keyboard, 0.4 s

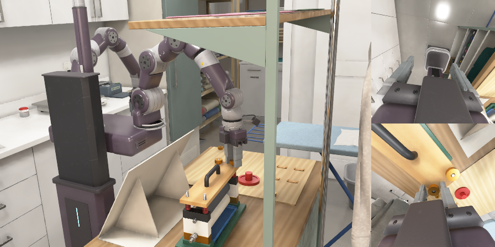R 143 501 1198, 2 100 0, -50 1 87, 37. L -263 515 1926, 0 100 0, 88 0 -48, 94. Base. Camera 693, -1 28 96, 100 5 0

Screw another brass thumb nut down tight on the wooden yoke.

R> k1 q48
